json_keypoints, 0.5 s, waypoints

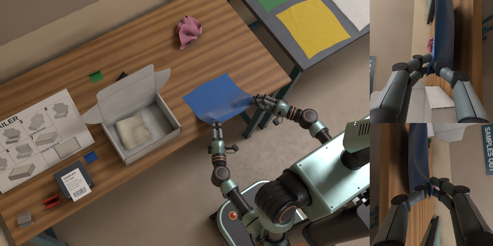R 473 -95 908, 83 54 -14, 17 0 99, 0, tips 0 -7 146, 12 5 147, -12 3 147. L 469 116 907, 85 -51 -15, -17 0 -99, 0, tips 0 6 147, 12 -6 147, -12 -5 148. Base. Camera 63 644 2476, 28 -25 -93, -54 -84 6
{"right": {"points": [372.7, -159.6, 924.7, 471.0, -95.5, 897.8, 474.3, -95.4, 917.5], "thumb": [0.0, -7.4, 146.0], "index": [11.5, 4.7, 146.8], "middle": [-11.5, 2.8, 146.8]}, "left": {"points": [367.4, 176.8, 924.8, 467.5, 115.9, 897.4, 470.9, 115.8, 917.1], "thumb": [0.0, 6.1, 146.7], "index": [11.5, -6.4, 147.4], "middle": [-11.5, -5.4, 147.8]}, "base": [0.0, 0.0, 0.000]}

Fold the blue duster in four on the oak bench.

{"right": {"points": [376.0, -163.0, 1014.0, 470.3, -95.7, 981.1, 474.9, -95.8, 1000.5], "thumb": [0.0, 4.6, 140.9], "index": [11.5, -4.4, 142.8], "middle": [-11.5, -6.1, 142.9]}, "left": {"points": [370.7, 180.5, 1014.3, 466.9, 116.7, 980.1, 471.8, 116.8, 999.8], "thumb": [0.0, -7.4, 139.8], "index": [11.5, 3.6, 142.6], "middle": [-11.5, 6.0, 142.8]}, "base": [0.0, 0.2, 0.000]}
